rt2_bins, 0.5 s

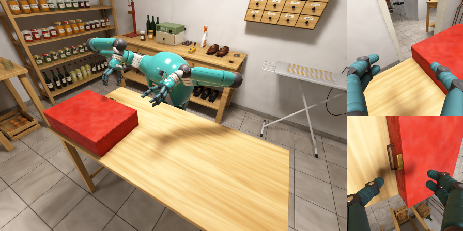R 469 -126 211, 45 -5 -89, 89 -3 45, 80, tips 0 -49 145, 12 48 146, -12 47 147. L 562 231 278, 86 -35 -38, -46 -86 -23, 96, tips 0 57 145, 12 -56 147, -12 -56 147. Base. Camera 1081 647 714, -69 -36 -63, -50 86 5

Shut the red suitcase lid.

0 126 126 147 129 137 128 92 128 128 128 128 128 128 128 128 128 128 128 128 128 128 128 62 128 128 128 128 128 128 128 128 128 128 128 128
